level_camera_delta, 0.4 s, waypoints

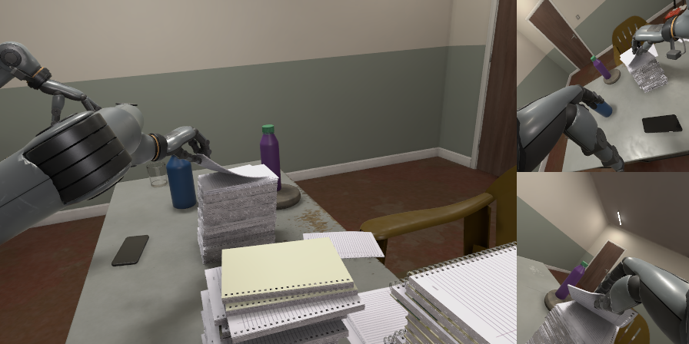R -180 263 906, 42 75 51, 50 -66 56, 0, tips 16 35 125, 24 52 125, 6 52 125, -13 48 121. L -521 171 977, 0 100 -1, -87 -1 -50, 96, tips 17 13 122, 29 -106 123, 6 -107 125, -18 -107 121. Camera 1300, -3 33 94, 100 8 0

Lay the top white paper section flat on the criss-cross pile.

R560445464500531506500t503524492i499488495m500496497r500500500 L500500500
